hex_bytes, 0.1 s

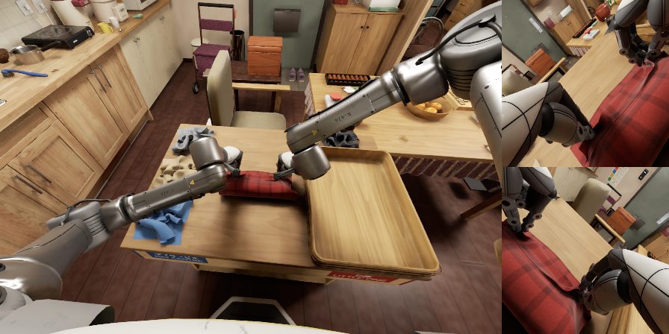R 120 600 439, 0 100 0, -17 0 99, 0, tips 19 53 132, 25 67 134, 7 61 135, -11 60 132. L -59 601 461, 0 100 0, -41 0 -91, 0, tips 18 -46 135, 17 -60 137, 7 -48 68, -11 -47 60. Base. Camera 642, 0 78 63, 100 0 0

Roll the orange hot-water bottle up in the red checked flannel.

7FF80D806800800800FC27D96E685A80B86781A80A87F81A8008428008017F7801800800800FFA7D993485A7CD6DA8668007E6829800810836800800800
